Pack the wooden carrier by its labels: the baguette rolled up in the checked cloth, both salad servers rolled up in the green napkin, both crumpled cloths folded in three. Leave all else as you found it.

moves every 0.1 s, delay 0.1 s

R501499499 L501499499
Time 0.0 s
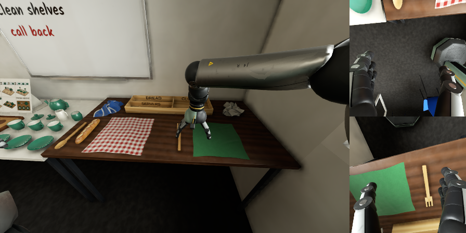C535 R525599353501600500402500522126t500425645i523574647m500574647r477574647e569510293 L335576322500600500598500479126t500576645i523426647m500426647r477426647e408492290 E512535

R501497499 L501496499
R501490498e498492501 L501490498e499492501
R501482498e498483501 L501481498e499483501
R501476499e497478501 L501475498e498479501
R501473498e496478500 L501472499e498479499
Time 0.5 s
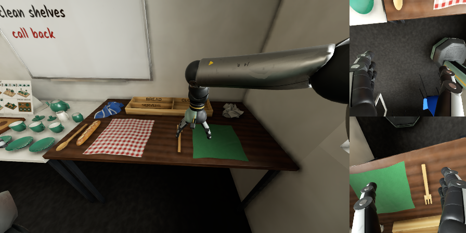C535 R525598353501600500402501522126t500425645i523574647m500574647r477574647e569511293 L335576322500600500598500479126t500576645i523426647m500426647r477426647e408493289 E512535

R500475499e497479500 L500475499e498480499
R500477499e497480501 L501477499e498480500
R501480499e498481501 L501480498e498481501
R501481499e499481502 L501481499e499481502
R501487498e499486503 L501487498e499485504
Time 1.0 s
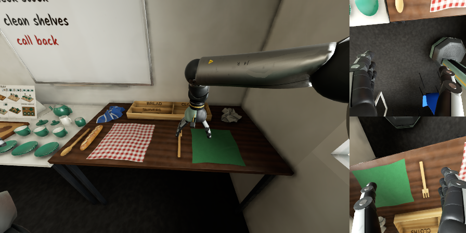C535 R525597353501600500402500522126t500425645i523574647m500574647r477574647e569510292 L335575322500600500598500479126t500576645i523426647m500426647r477426647e408493289 E512535

hold
hold
hold
hold
hold
R513501491
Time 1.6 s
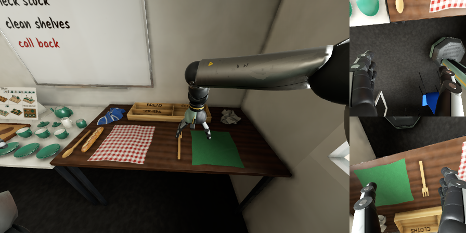C535 R525599353501600500402501522126t500425645i523574647m500574647r477574647e569510293 L335576322500600500598500479126t500576645i523426647m500426647r477426647e408492289 E512535

R525503484
R530503481 L502498499
R530503480
R529503480
R529504480e528498488
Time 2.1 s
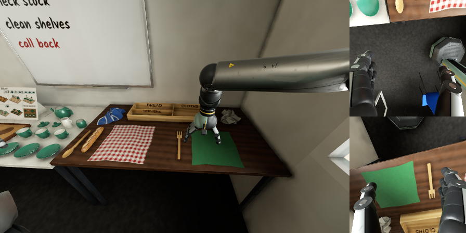C535 R536600346500600501402500521126t500425645i523574647m500574647r477574647e583509289 L335576322500600500598500479126t500576645i523426647m500426647r477426647e408492289 E512535

R529504481e526498487
R529504481e526500487
R529503481e526501486
R529503481e525501485
R529504481e524502485
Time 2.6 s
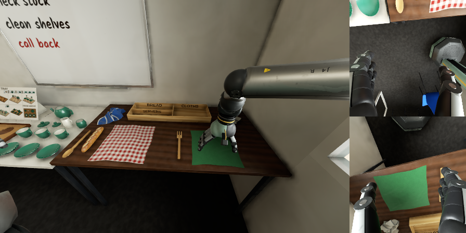C535 R551603336500600501402500521126t500425645i523574647m500574647r477574647e599509282 L335576322500600500598500479126t500576645i523426647m500426647r477426647e408492289 E512535

R528504481e524502484
R529504481500499500500e524503483
R529503481e523503482
R529504480e522504481
R526504482e519504483
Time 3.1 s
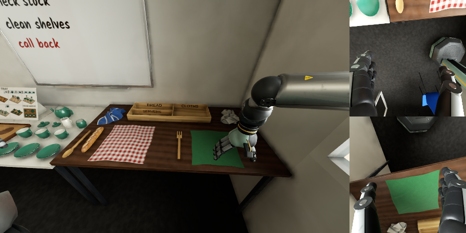C535 R568606325500600501402500521126t500425645i523574647m500574647r477574647e615510269 L335576322500600500598500479126t500576645i523426647m500426647r477426647e408493290 E512535

R516502489
R506500496
hold
hold
hold
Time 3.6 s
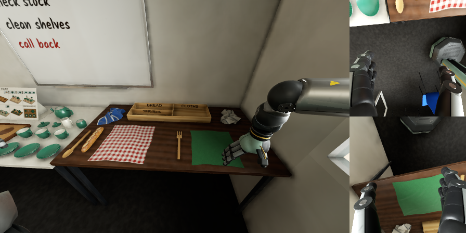C535 R573607322500600501402500520126t500425645i523574647m500574647r477574647e618511266 L334576323500600500598500479126t500576645i523426647m500426647r477426647e407493290 E512535

hold
R502499497
R502498497
hold
R501499499
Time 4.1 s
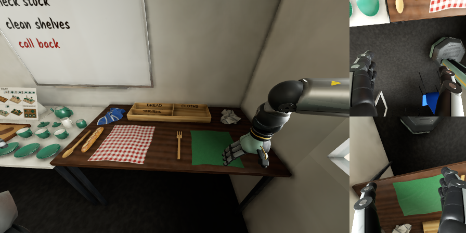C535 R574606321500600500402500521126t500425645i523574647m500574647r477574647e618511266 L335576323500600500598500479126t500576645i523426647m500426647r477426647e408493290 E512535

hold
hold
L507497514505501503500
L512496529510502506500
R501500499500500501500 L515495536512503507500
L515495536512503507500
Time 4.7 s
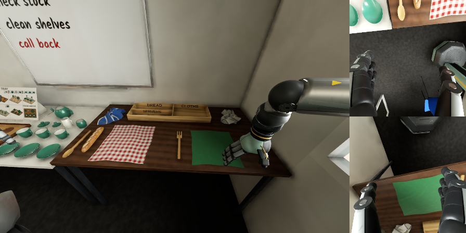C535 R574606322500600500402500521126t500425645i523574647m500574647r477574647e619511266 L337576329495600507597506478126t500576645i523426647m500426647r477426647e412492292 E512535

L514496535512503507500
R500499498 L514496535512503507500e521497507
L513496535512502507500e521498506
L514495536512502507500e520500507
L514496536512503507500e520501509
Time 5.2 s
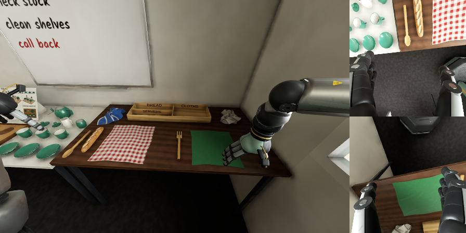C535 R573606321500600500402500521126t500425645i523574647m500574647r477574647e619511266 L344574352483594531594525476126t500576645i523426647m500426647r477426647e426490297 E512535

L514496535512503507500e518502509
L514496535512503507500e518503509
L514496535512503507500e517505509
L514496536512503507500e516506510
L513496535512502507500e515507510
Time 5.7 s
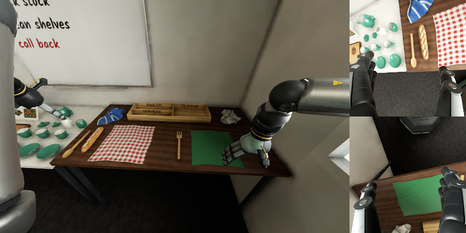C535 R573606321500600500402500521126t500425645i523574647m500574647r477574647e619511266 L351572370475583549589540478126t500576645i523426647m500426647r477426647e433491300 E512535

L513497536513502507500e514508511
L514497536513503507500e513509512
L513497536512503507500e512510512
L513496535512503507500e512512512
L513496535512503507500e511514513
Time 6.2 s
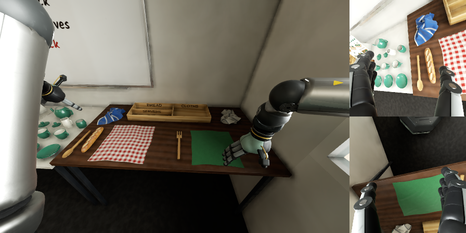C535 R573606321500600500402500521126t500425645i523574647m500574647r477574647e619511266 L358571391468566568582555484126t500576645i523426647m500426647r477426647e440495306 E512535

L513497536512502507500e510515514
L513497536512502507500e509516515
L513497535512503507500e508517515
L513497535512503507500e507519515
L513497536512503507500e505521515
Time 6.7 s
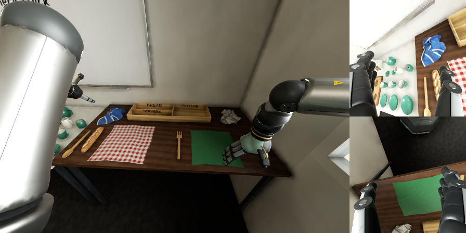C535 R573606321500600500402500521126t500425645i523574647m500574647r477574647e619511265 L365569411465546582573568494126t500576645i523426647m500426647r477426647e445503312 E512535

L512496536512502507500e507525517
L511496535512502507500e511532520
L513497536513503508500e511537520
L512497533512503507500e508537518
L508498521508501504500e505526512
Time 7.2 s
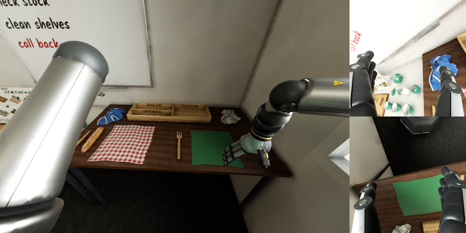C535 R573606321500600500402500521126t500425645i523574647m500574647r477574647e619511265 L372567434465520592563577507126t500576645i523426647m500426647r477426647e450520323 E512535

L502498505503500502500
hold
L500497497
hold
hold
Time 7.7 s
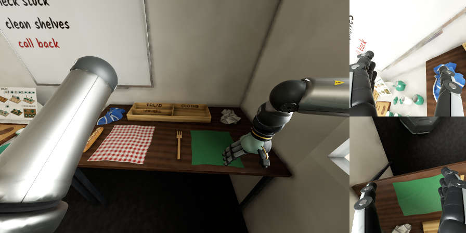C535 R573606321500600500402500521126t500425645i523574647m500574647r477574647e619511265 L373567438465515593561579510126t500576645i523426647m500426647r477426647e451522324 E512535

L499500499e505510504
Le515523508
Le522534509
L501498499e521539509
Le518540507
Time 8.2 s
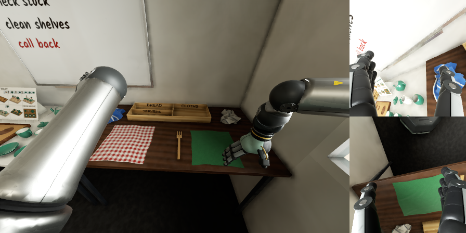C535 R573606321500600500402500521126t500425645i523574647m500574647r477574647e619511265 L373567438465515593561579510126t500576645i523426647m500426647r477426647e457530326 E512535

Le514541506
L500499498e510543505
L499498498e507544502
L500498499e503543502
Le499542500
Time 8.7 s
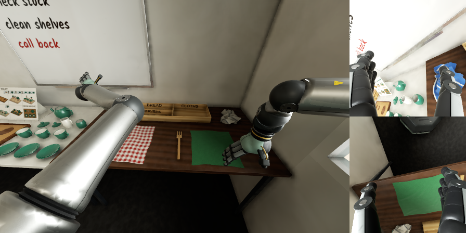C535 R573606321500600500402500521126t500425645i523574647m500574647r477574647e619511265 L373567437465515593561578510126t500576645i523426647m500426647r477426647e464552329 E512535

Le497543498
L499498498e492542497
Le488541496
L500498499e485540494
Le481538493
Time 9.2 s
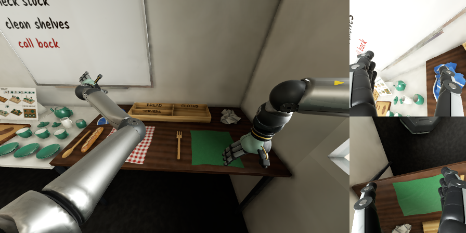C535 R573606321500600500402500521126t500425645i523574647m500574647r477574647e619511265 L373567438465516593561578510126t500576645i523426647m500426647r477426647e460579327 E512535

Le479535492
Le476533491
L500498498e473530490
Le470528488
L501498499e467526487
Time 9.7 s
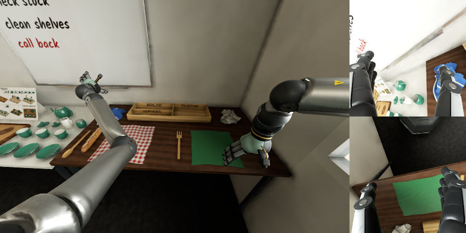C535 R573606321500600500402499521126t500425645i523574647m500574647r477574647e619511265 L373567438465516592561578510126t500576645i523426647m500426647r477426647e450593323 E512535

Le465522487
Le464518487
Le466513487
hold
hold
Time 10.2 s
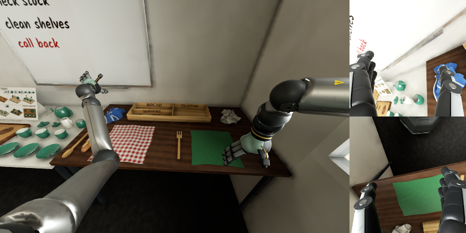C535 R573606321500600500402500521126t500425645i523574647m500574647r477574647e619511265 L373567438465515592561578510126t500576645i523426647m500426647r477426647e431604316 E512535

L502498499
hold
hold
Le491501497
Le479503493
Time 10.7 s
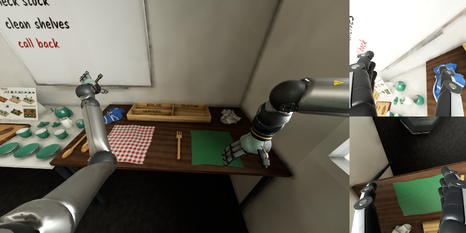C535 R573606321500600500402500521126t500425645i523574647m500574647r477574647e619511265 L373567438465515593561578510126t500576645i523426647m500426647r477426647e431604316 E512535

Le472503490
Le470502489
L500498499e470499490
L501498499e471497490
Le471494490
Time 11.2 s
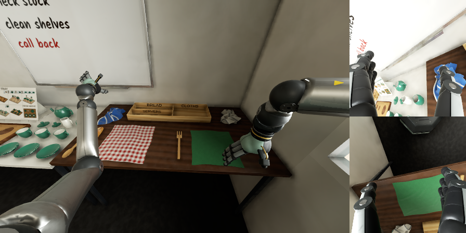C535 R573606321500600500402500521126t500425645i523574647m500574647r477574647e619511265 L373567438465515592562578510126t500576645i523426647m500426647r477426647e417606311 E512535

L501498498500501501500e471492489
Le472490490
L501498499e473488491
Le473486491
Le476485492
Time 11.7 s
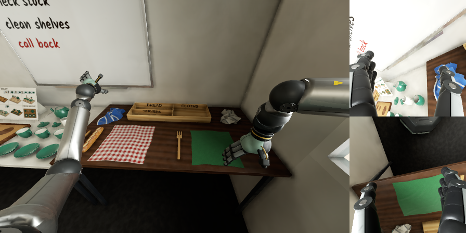C535 R573606321500600500402500521126t500425645i523574647m500574647r477574647e619511265 L373567438465515593561579510126t500576645i523426647m500426647r477426647e401602305 E512535

Le477483492
L501498498e478481493
Le479479493
Le481478494
Le483478495
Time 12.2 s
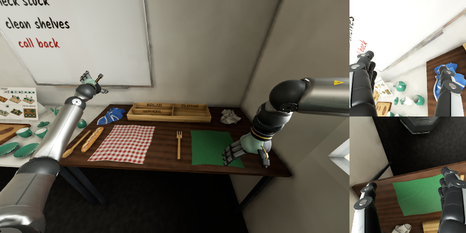C535 R573606321500600500402500521126t500425645i523574647m500574647r477574647e619511265 L374567438465515593561579510126t500576645i523426647m500426647r477426647e388592300 E512535

Le486479496
Le487478496
Le489478497
L501499498e491479498
Le493481499
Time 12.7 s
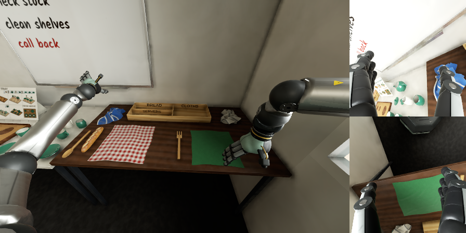C535 R573606321500600500402500521126t500425645i523574647m500574647r477574647e619511265 L374567438465515593561579510126t500576645i523426647m500426647r477426647e380581297 E512535

Le494482499
Le495482499
L502499498e496482500
L520502493497504502500e497489499
L541506488494508505500e498497498
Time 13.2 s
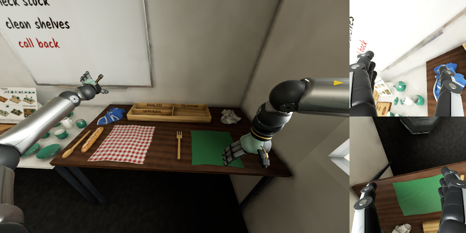C535 R574606321500600500402500521126t500425645i523574647m500574647r477574647e619511265 L374567438465515593561579510126t500576645i523426647m500426647r477426647e376570295 E512535

L552508486492510507500e500499500
L553508485492510507500
L552507485492510506500
L550508485492510506500
L549508485491510507500
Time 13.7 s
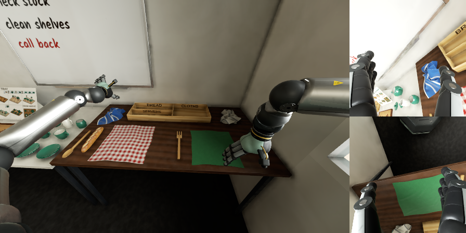C535 R574606321500600500402500521126t500425645i523574647m500574647r477574647e619511266 L400572431479524595552585489126t500576645i523426647m500426647r477426647e375569294 E512535

L549507484491510507500e509500512
L547506484492510507500e511499513
L545507484492510507500e511500514
L544507484492510506500
L541507484491510506500
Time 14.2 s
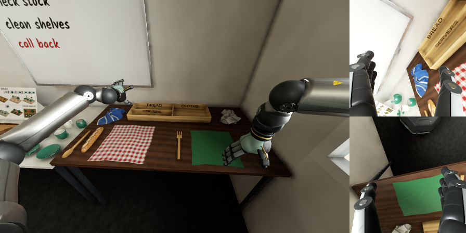C535 R573606321500600500402500521126t500425645i523574647m500574647r477574647e619511266 L428577422494538592534588466126t500576645i523426647m500426647r477426647e380569301 E512535

L539506484491510507500
L538506483491510507500
L534506483492510506500e516495515
L531506484492510506500e514491514
L528505483491511507500e514491514
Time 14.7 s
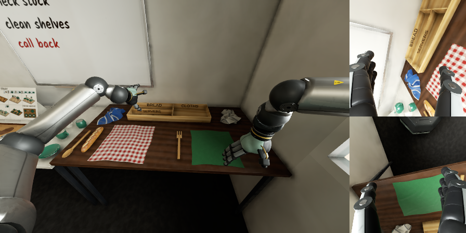C535 R573606321500600500402500521126t500425645i523574647m500574647r477574647e618511265 L446581414504550586517585450126t500576645i523426647m500426647r477426647e386569307 E512535

L526505483491510507500e514493514
L522505483492510507500e513491511
L519505483492510507500e510487509
L514504483491510506500e506481506
L510503483491510506500e504480504
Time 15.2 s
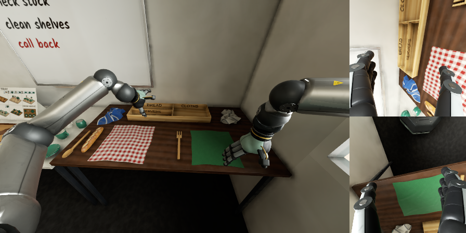C535 R573606321500600500402500521126t500425645i523574647m500574647r477574647e619511265 L460586404513565575493576435126t500576645i523426647m500426647r477426647e392561313 E512535

L507503483493512507500e500484501
L506504482494514507500e497486498
L504504482495515507500e496489497
L503503482495515507500e497487497
L503503482495515508500e497488497
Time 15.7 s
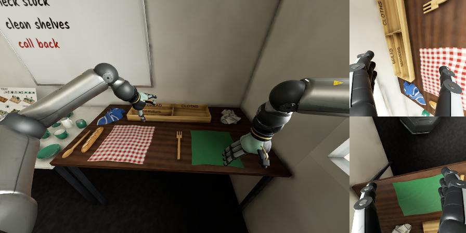C535 R573606321500600500402500521126t500425645i523574647m500574647r477574647e619511265 L463588396520575564470566431126t500576645i523426647m500426647r477426647e390555312 E512535

L504502482495515507500e500487499
L504504481494515507500e499487498
L504504481495515507500e500486498
L504502480495515507500e501487499
L503502479495516508500e503486500
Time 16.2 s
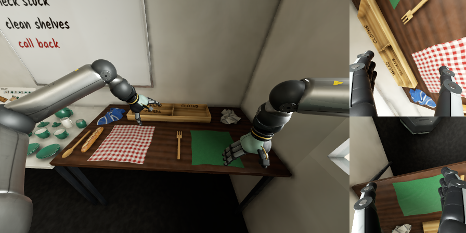C535 R573606321500600500402500521126t500425645i523574647m500574647r477574647e619511265 L465590387525583550443554438126t500576645i523426647m500426647r477426647e389547310 E512535

L503503479495516508500e502485499
L503503479495515507500e504485500
L503503479494515507500e505486501
L502503479495515507500e506486501
L502502479495515508500e507484501
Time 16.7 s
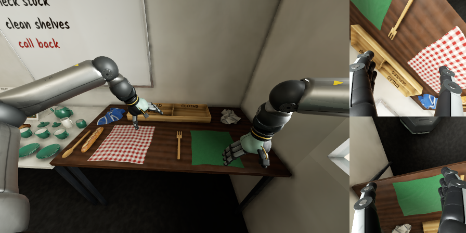C535 R573606321500600500402500521126t500425645i523574647m500574647r477574647e619511266 L467593375525590535420539454126t500576645i523426647m500426647r477426647e390540309 E512535

L503502478495515508500e508483501
L503502477495515507500e508484501
L502502476495515507500e508483500
L502501476495515508500e510482501
L501501476495515508500e511482501
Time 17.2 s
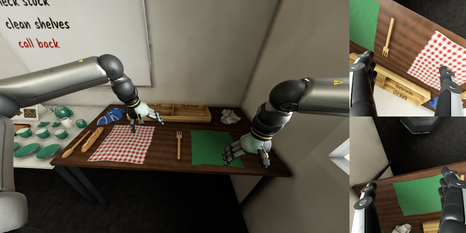C535 R573606321500600500402500521126t500425645i523574647m500574647r477574647e618511265 L467594364519596520406524476126t500576645i523426647m500426647r477426647e392531309 E512535

L501501476494515507500e512482501
L501502476494515507500e512481500
L501501476495515508500e514481500
L501501476495515508500e514480499
L501501475495515507500e515480498
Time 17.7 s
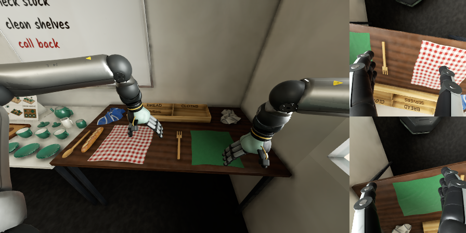C535 R573606321500600500402500521126t500425645i523574647m500574647r477574647e619511266 L467596351509599507400509502126t500576645i523426647m500426647r477426647e398521308 E512535

L500500476495514507500e514480498
L499499484497509505500e510487499
L500499493
L500500498
hold
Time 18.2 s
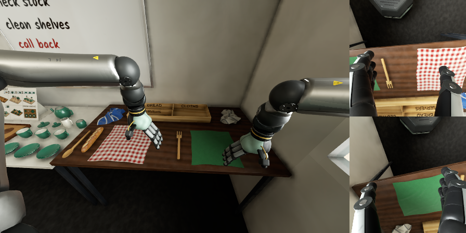C535 R573606321500600500402499521126t500425645i523574647m500574647r477574647e618511266 L467596342500600500402500521126t500576645i523426647m500426647r477426647e403513307 E512535

hold
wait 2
L501498498
hold
L500499498
hold
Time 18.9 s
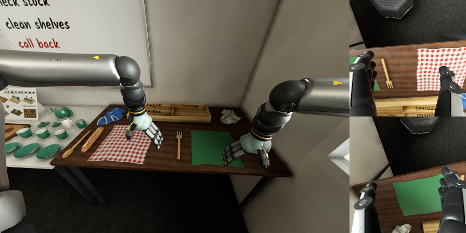C535 R573606321500600500402500521126t500425645i523574647m500574647r477574647e618511266 L467596341500600499402500521126t500576645i523426647m500426647r477426647e403513307 E512535

hold
B501502500
B503507502
B506516504
B510525506
B514534507
